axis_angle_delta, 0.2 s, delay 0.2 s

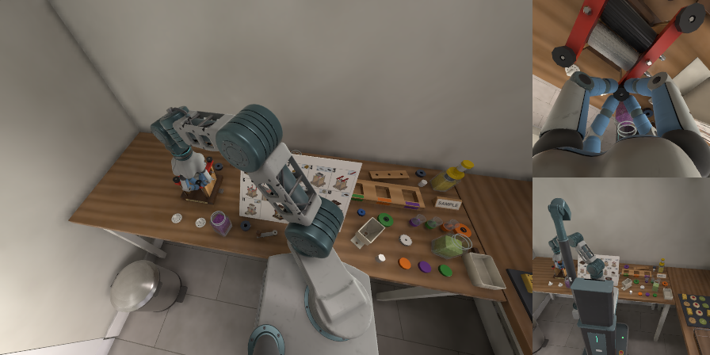R 364 502 157, 0 0 -100, -13 -99 0, 20, tips 0 -20 156, 20 0 157, 0 19 156, -19 0 156. Base. Head 10 55. Camera 12 176 767, 56 10 -82, 17 -98 0

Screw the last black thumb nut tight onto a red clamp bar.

position: 0.0 0.0 0.1; rotation: 0.26 0.57 0.78 0.2; gripper: 2.4; thumb: 0.0 -0.2 0.0; index: 0.3 0.0 0.0; middle: 0.0 0.3 0.0; ring: -0.3 0.0 0.0
base: 0.0 0.0 0.0
